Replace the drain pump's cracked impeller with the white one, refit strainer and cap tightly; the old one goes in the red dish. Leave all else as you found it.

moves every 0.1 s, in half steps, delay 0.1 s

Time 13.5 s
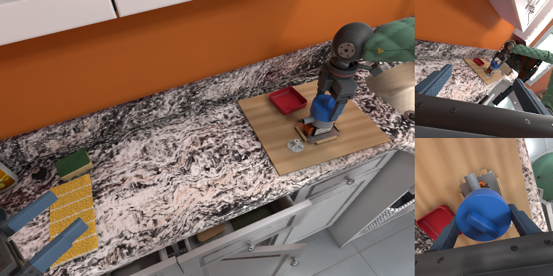C551 R581644388500600500524500403083e670552306 L438595292560507579576466445110e388702194

R501496498500388500500
R501496498500386500500e540590547
R500496500502386501500
R500496500500388500500
R500496500500390500500
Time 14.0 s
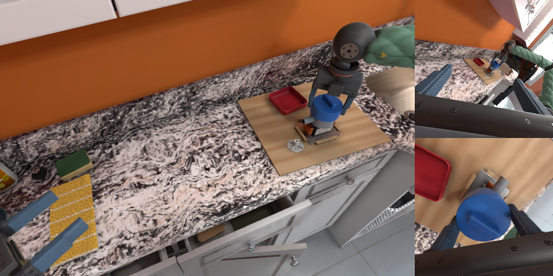C551 R581644388500600500595500468083e683573314 L439595292561507579576466445110e388702194

R498496499500388500500
R498496499500386500500
R498496499500390500500
R498496499500390500500
R498498499500390500500
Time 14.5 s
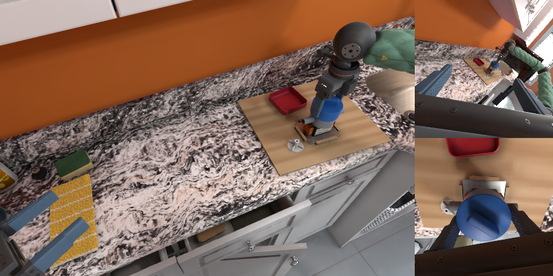C551 R581643388500600500578500562083e688589320 L439595292561507579576466445110e388702194

R498496499500390500500
R498496499500388500500
R498496499500390500500
R497496498500388500500
R498496496500388500500
